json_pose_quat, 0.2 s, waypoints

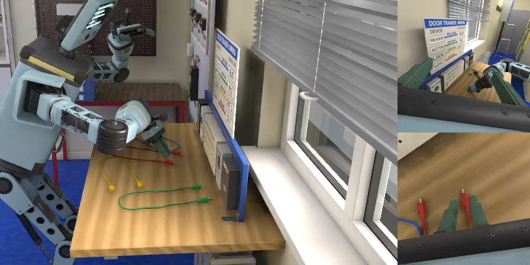R 503 -212 43, 53 -22 -82, -36 -93 2, 24. L 402 139 444, 48 -87 -7, -87 -47 -15, 110. Base. Camera 422 -1914 764, 11 93 -35, 99 -11 4
{"right": {"position": [0.503, -0.212, 0.043], "rotation": [0.063, 0.939, -0.171, 0.293], "gripper": 0.024}, "left": {"position": [0.402, 0.139, 0.444], "rotation": [0.302, 0.600, -0.418, 0.611], "gripper": 0.110}, "base": [0.000, 0.000, 0.000]}

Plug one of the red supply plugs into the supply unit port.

{"right": {"position": [0.510, -0.215, 0.027], "rotation": [0.062, 0.939, -0.169, 0.293]}, "left": {"position": [0.403, 0.139, 0.444]}}
